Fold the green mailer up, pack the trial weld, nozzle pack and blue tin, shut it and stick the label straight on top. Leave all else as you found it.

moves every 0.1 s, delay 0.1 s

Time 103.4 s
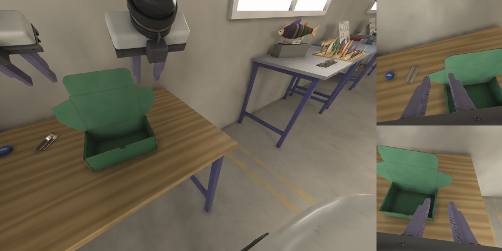C539 R468534348470574560589500545040e563484308 L400533344470574560589500545040e391493234

R499500499 L499500499 B500500533
L499500499 B500500542
B500500550
R499500500 L499500500 B500500557
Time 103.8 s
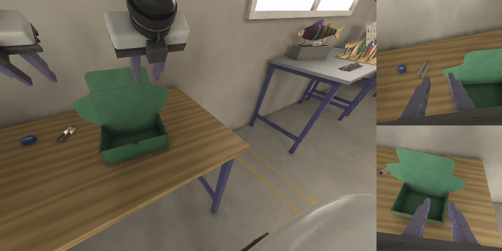C539 R468534347470574560589500545040e564484308 L400533343470574560589500545040e391493234

B500500563
L499500499 B500500569
B500500573
R499499499 B500500576
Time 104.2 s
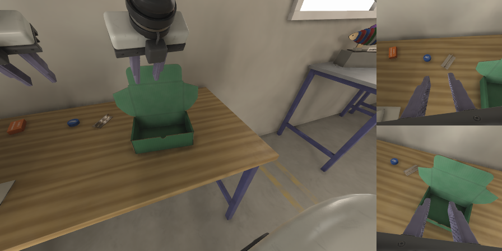C539 R468534347470574560589500545040e563484308 L399534343470574560589500545040e391493234

B500500578
B500500579
B500500579
B500500577
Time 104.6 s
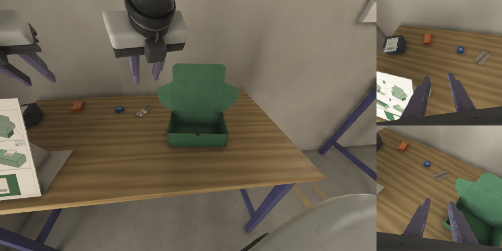C539 R467534347470574560589500545040e563484308 L399533343470574560589500545040e391493234

L500500500500499500500 B500500574
B500500570
L500500500500500500500 B500500564
R501500500 B500500558
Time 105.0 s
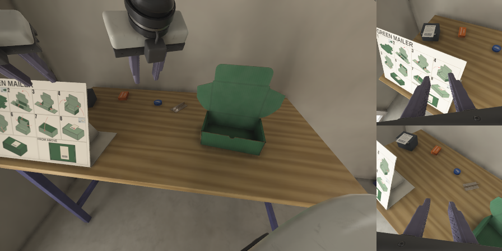C539 R467534347470574560589500545040e561484309 L399533343470574560589500545040e391493231

L501500500 B500500551
B500500543
L501500501 B500500534
R501500501 B500500525
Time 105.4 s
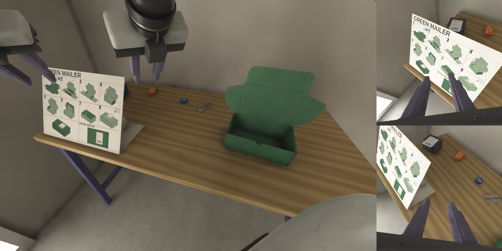C539 R468534347470574560589500545040e562484309 L399534343470574560589500545040e391493233

B500500516
R502500500 L501500501 B501500507
R501500500 B507500506
B518500513
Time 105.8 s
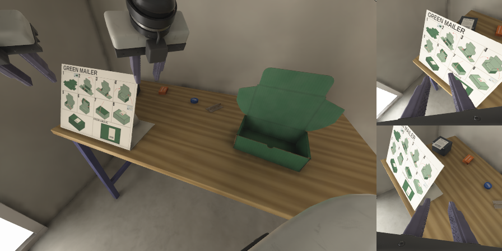C539 R468534347470574560589500545040e564484308 L400533344470574560589500545040e391493235

B531501523
B542501532
R498502501 L498502500 B551502540
B557502545
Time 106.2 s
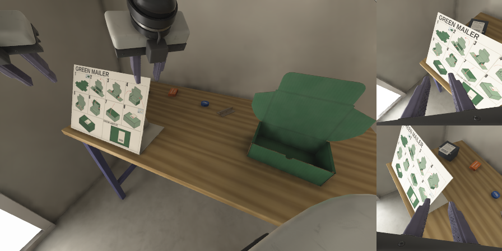C539 R468533347470574560589500545040e564484308 L400533344470574560589500545040e391493235

B561503547
R499500500 B563503548
B561503547
B556502543
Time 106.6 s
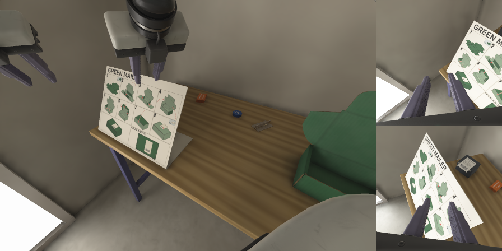C539 R468534347470574560589500545040e563484308 L400534343470574560589500545040e391493234

B549502538
B540501531
B528501522
B516500513
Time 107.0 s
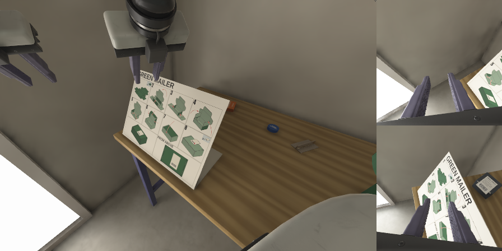C539 R468534347470574560589500545040e562484310 L400534343470574560589500545040e390493235

R502498499 L502498499
hold
hold
hold
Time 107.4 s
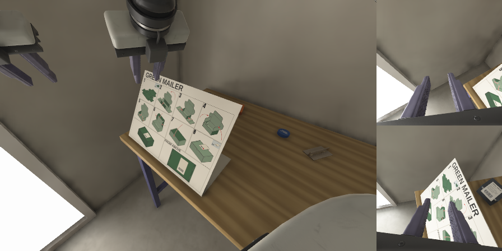C539 R468533347470574560589500545040e563484308 L400534344470574560589500545040e391493235

R500501500
hold
hold
hold
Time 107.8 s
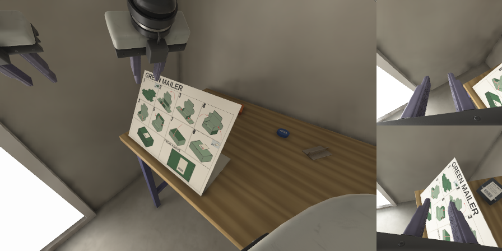C539 R468534347470574560589500545040e564484308 L400534344470574560589500545040e391493235

R514486511500500500505
R530475523500500500509
R541485531
R545501535500500500514e538520501
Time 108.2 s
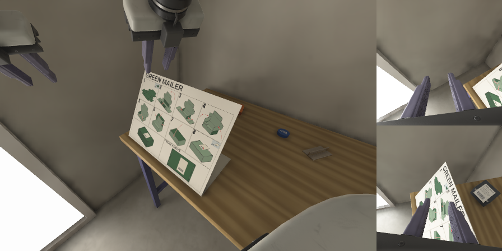C539 R475528352470574560589500545040e570486308 L400534344470574560589500545040e391493235

R546512537e539523500
R546516536500500500505e536526500
R546520535499502500500e532528500
R546522535498504500504e526526499
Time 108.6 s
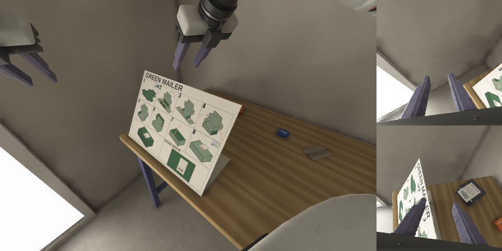C539 R498533370469574559589501545059e587496308 L400534344470574560589500545040e391493235

R546523534496508500500e519520498
R546525533494513499505e511514500
R546526533494516499500e506512502
R546528533494517500504e504510502
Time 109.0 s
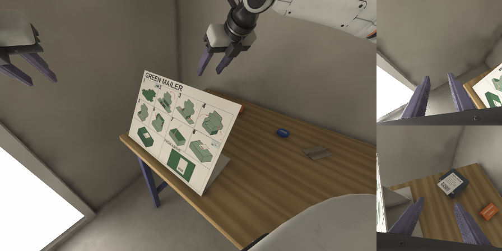C539 R518543384478579557595503532068e596506307 L400534344470574560589500545040e391493235

R546529532494517500500
R545530531495517499504
R544532531496517499500
R542534531496517499500
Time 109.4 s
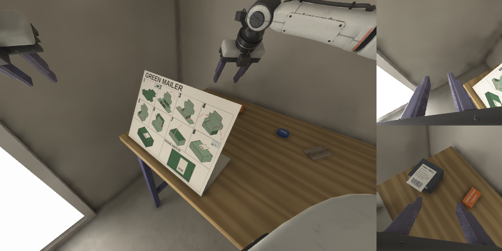C539 R539557398493584554600505506076e597511309 L400534344470574560589500545040e391493235

R540537530497517499500
R539539528498517498500
R536542526498517498500
R531546525499517498500e483519516
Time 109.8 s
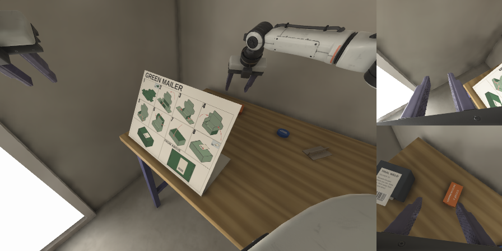C539 R557574411507587549598503480076e593515313 L400534344470574560589500545040e391493235

R524551522500518498500
R518551517501517498500
R509531509501510498500
R501510503
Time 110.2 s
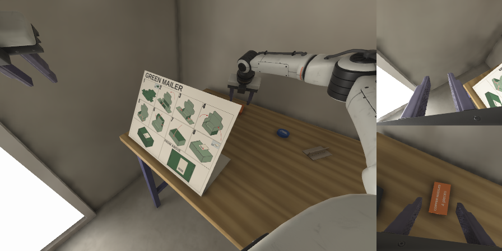C539 R567595419522587544590500456076e584524321 L400534344470574560589500545040e391493234

hold
hold
hold
hold
R505515507
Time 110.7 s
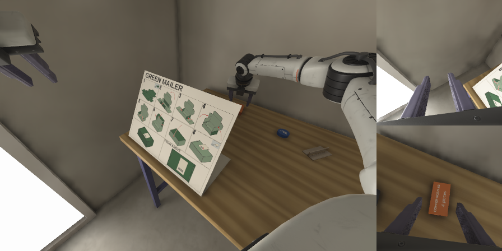C539 R567596419523587545590500456076e583525322 L400534344470574560589500545040e391493235

R509530515500501500494
R508532516500502500500
R505522512
R503511506
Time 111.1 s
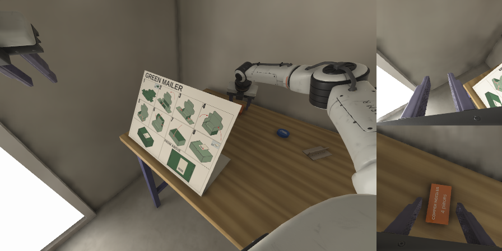C539 R570604423523587544589499454076e577531324 L400534344470574560589500545040e391493234

hold
hold
R500500500500500500469
hold
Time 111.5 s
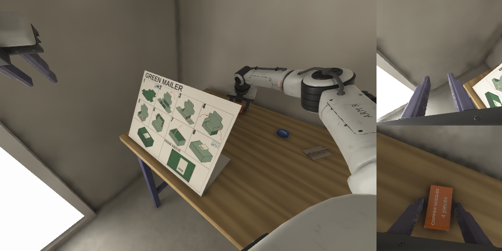C539 R571608426523587544589500454070e575533325 L400534344470574560589500545040e391493235

hold
hold
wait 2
R496477495 L499506483499492492500
R491454488e515472492 L498512465499483484500
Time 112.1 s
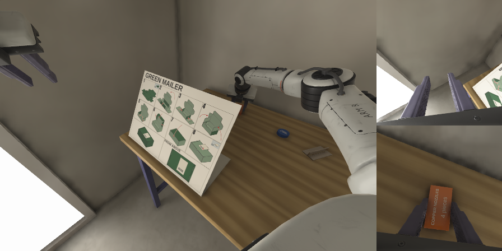C539 R571608426523587544589499454049e575533325 L400534344470574560589500545040e391493235

R486442480e518468489 L497513458499480481500
R481444474e517472488 L497514459497479481500
R478448471e515475487 L498514460496479482500
R476450469e511478488 L498514459496479484500
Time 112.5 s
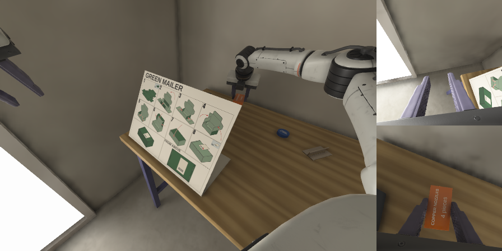C539 R565586418523586545589500454049e583521321 L399539327475583550570480569040e385494226

R474451467e506478490 L498514458496478485500
R472454465499500501500e504479491 L498513459496477485500
R469457463499497502500e504482491 L498513460495477485500
R467459461498495503500e503484491 L498514460494476486500
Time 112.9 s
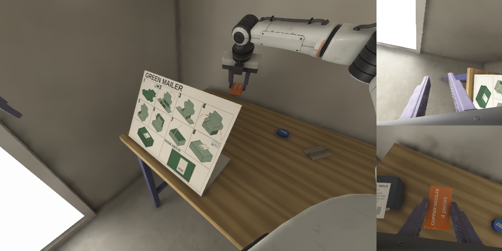C539 R553565404522586545589501455049e587512316 L398545309481591538537471588040e380496216

R466462459497494505500e502485492 L497514459494476488500
R464465457497493505500e501485493 L498513459494476489500
R462469455497492505500e500486493 L498512459493476489500
R460473454497492506500e498487494 L498512462493477490500
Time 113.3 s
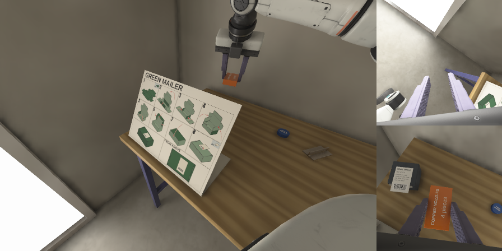C539 R538548386513589545593505463049e588505312 L396551291488596524497475597040e376499206

R458478453498492506500e496488495 L499508477495486494500
R457482451498492506500e494488496 L500502492
R457487451498492506500e493489497
R457490450498492506500e491488498
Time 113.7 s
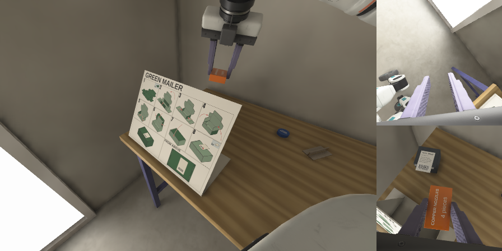C539 R520538366500590543596512474049e587499310 L396554280493599515474483595040e374501201

R457492449499492506500e489487498
R456491449499491506500e486486498
R457486450499491506500e482484497
R461482454499492506500e481483495
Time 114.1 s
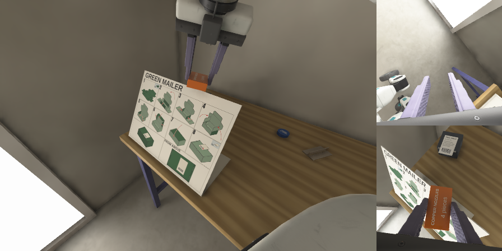C539 R501534344487590542597520486049e582494309 L396554280492599515474484595040e374501201

R476487472
R491495490
R498500499499499501500
hold
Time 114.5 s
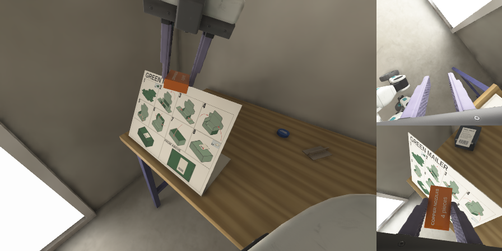C539 R490528331480589541597525492049e576488307 L396554280492599515475484595040e375501201

B499500499
B493500492
B482500479
R502499499 L502499500 B469501464
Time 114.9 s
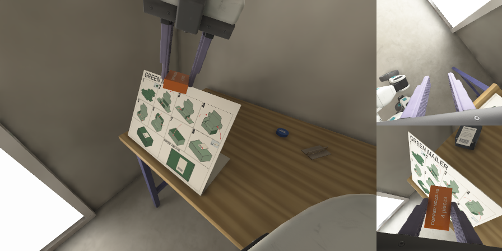C539 R490529331480589540596525493049e577489307 L396554280493599515475484595040e375501201

R503498498 B457502451
B448503441
R501499499 B442503434
L500500500 B439504430
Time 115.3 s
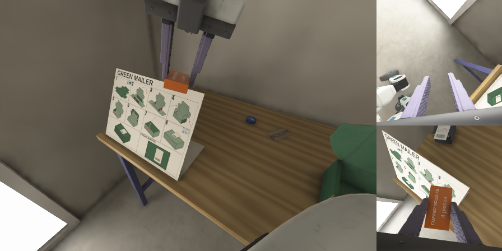C539 R491529331479589540596525493049e577489307 L396554281493599515475484595040e375501201

B439504430
R500499499 B442504433
B448503438
B455503447
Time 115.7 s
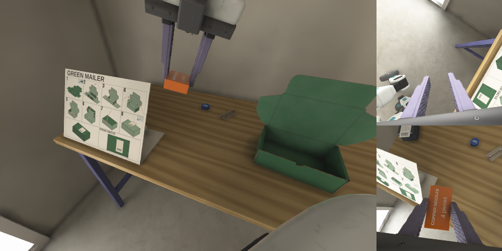C539 R491529332479589540596526493049e580489303 L396554281492599515475484595040e376501202

B465502459
R498501501 B477501473
L498501500 B490500488
R497501502 L498501500 B492500498
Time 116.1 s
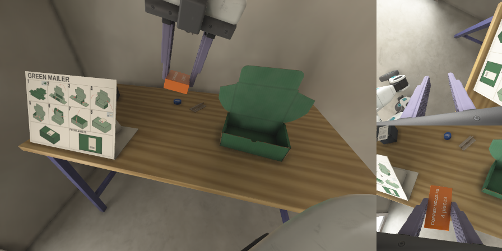C538 R491528332479589540596526493049e577489308 L396554281492599515475483595040e374501202

R498500501 B481500501
B465500500
B452500500
B447499500
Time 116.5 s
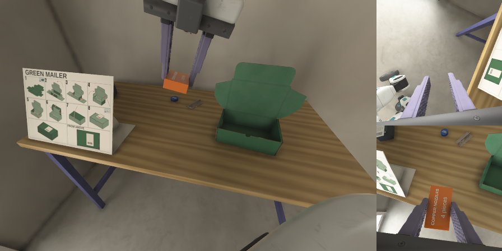C539 R490529332480590540597525493049e577489307 L396555281493599515475484595040e375501201

B449500499
B457500499
B470500500
B486500500
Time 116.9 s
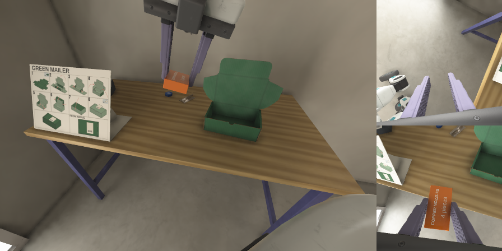C538 R490528332479589540596526493049e576489308 L396554281492599515475483595040e374501202

B500500496
B508500487
B513500476
R501500500 B517499465
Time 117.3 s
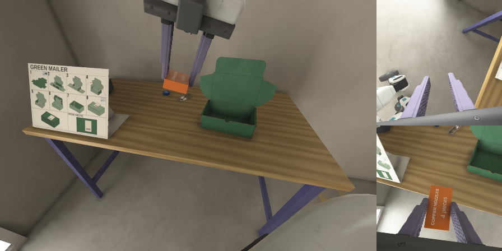C539 R490529332480589540596525493049e577489308 L396554281492599515475483595040e375501201

L501500501 B521499455
B525499447
B529499440
R501500500 L500500501 B532498433
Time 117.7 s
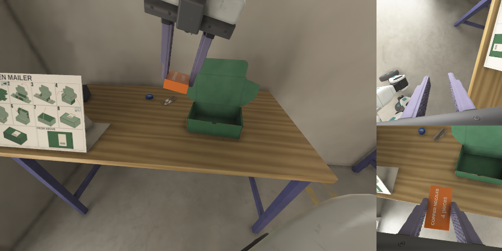C539 R490529332479589540596526493049e577489308 L396554281492599515475483595040e375501201

B534497428
B536497425
B537497423
B537498423
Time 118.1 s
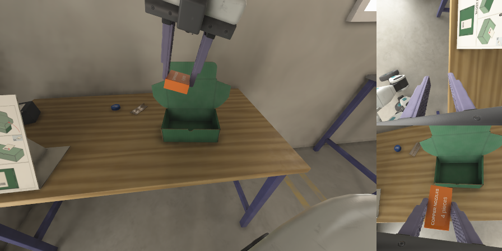C539 R491529332479589540596526493049e577489308 L396554281492599515475484595040e375501202

B536498424
B535497426
B533497431
B530498437
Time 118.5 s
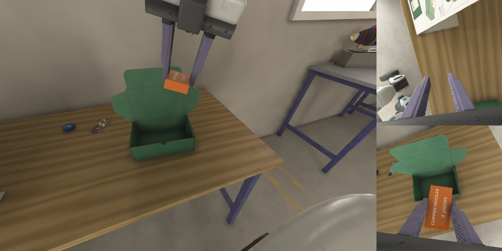C539 R491529332479589540596526493049e577489308 L396554281493599515475484595040e375501202

B527499444
B523499451
L500500499 B519499461
B514500471
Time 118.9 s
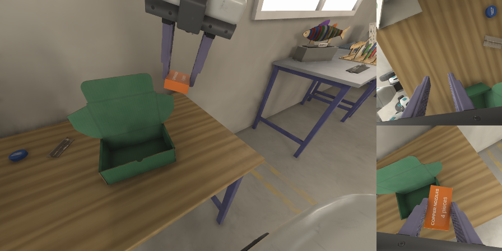C539 R491529331479589540596526493049e577489307 L396554281492599515475484595040e375501202

R499499499 B508500482
B503500492
R499499499 L499499498
hold
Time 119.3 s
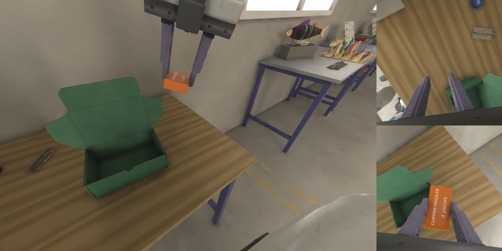C539 R490529331479589540596525493049e577489308 L396554281492599515475484595040e375501201

hold
hold
L486513517504488497500
L472527533509476494500
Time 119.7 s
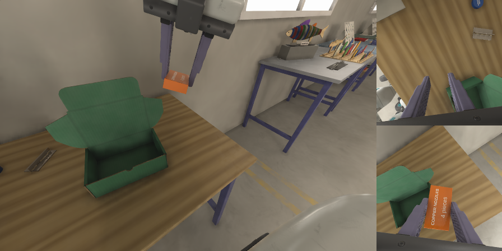C539 R490529332479589540596525493049e576489308 L396554280492599515475483595040e374501201

L466532539510472493497
L465530539510472493500e496512511
L465528539511472492500e497511512
L464528539511472491496e497513513
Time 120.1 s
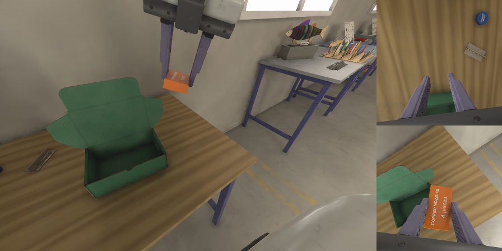C539 R490529332480589540596525493049e576489308 L382567296494597525439477575040e372507206

L463528539511472489500
L464527540511473489500
L465528540510473488500
L467530539510473488500
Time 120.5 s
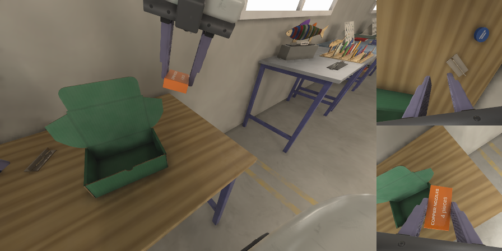C539 R490528332479589540596525493049e576489308 L367579313497593537410481540036e371513213

L472535538510474487500
L479536535510476487500
L488523523507485492500
L496507508503494498500
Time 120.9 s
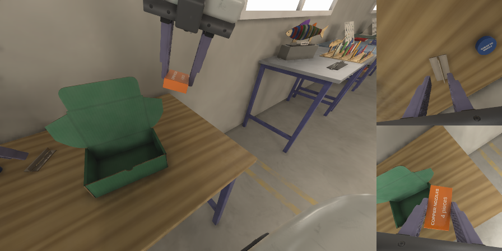C539 R490528332479589540596525493049e576489308 L355593330499588548400498501036e372524225

hold
hold
L500516510500501500500
L500530518500501500494
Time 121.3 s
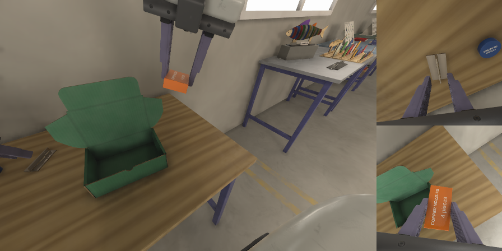C539 R490528332479589540596525493049e576489308 L354595332498587550400500496036e373525226

L500531518500501500500
L500522513
L500512507
hold
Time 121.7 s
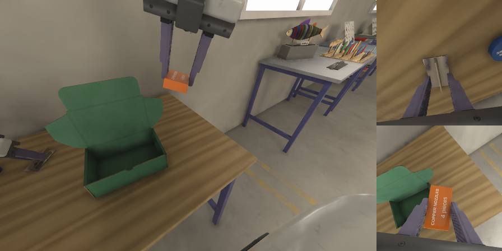C539 R490528332480589540596525493049e576489307 L354606338499587549400500497036e376532235

hold
L500500500500500500470
hold
hold
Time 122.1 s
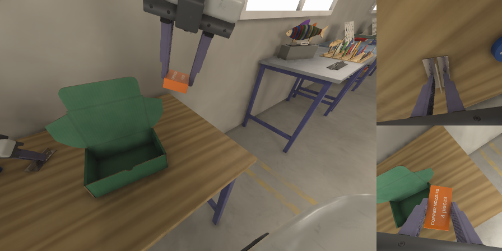C539 R490528332479589540596525493049e576489308 L354608339499587550400500497020e376533236

hold
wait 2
L504480491500498500500e495480487
L509462481500496500500
L518461470500493500500
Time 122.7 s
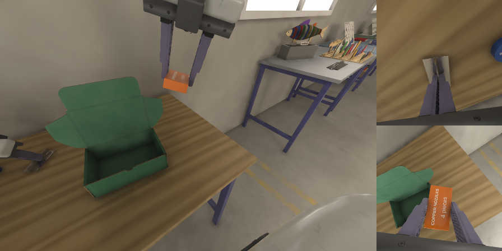C539 R490528332479589540596525493049e576489308 L354608339498587549400500497002e376530233

L530474462499491499500
L539483460499490499500e492479460
L545486462499490499500e495486467
L549487467499490499500e499487478
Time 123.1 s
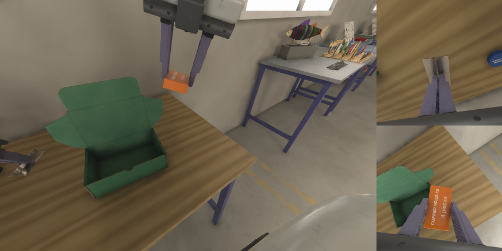C539 R490529332479589540596525493049e576489308 L366593323491587549401500483002e371517216

L552487473499489499500
L555488481499489500500
L558488488500490500500
L559488496500490500500
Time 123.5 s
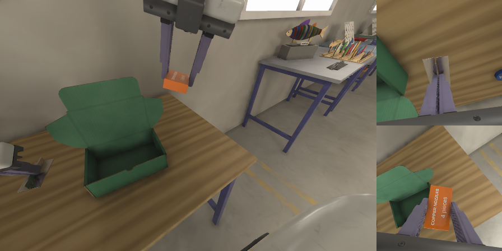C539 R490528332480589540596525493049e576489308 L389587310484587547405500468002e372511212

L559488504501490500500e524476542
L559489512501493500500e530477546
L557490519e533482546
L555492525e536489546
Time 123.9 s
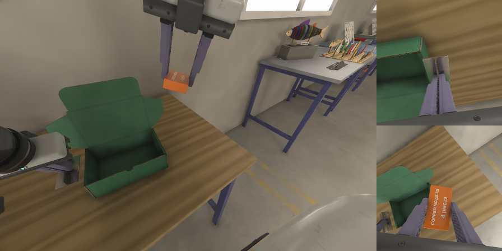C539 R490528332480589540596525493049e576489308 L414582311477586545411499455002e382501228

L552495531500500499500e538495545
L547505534e538503543
L540515533
L524512521
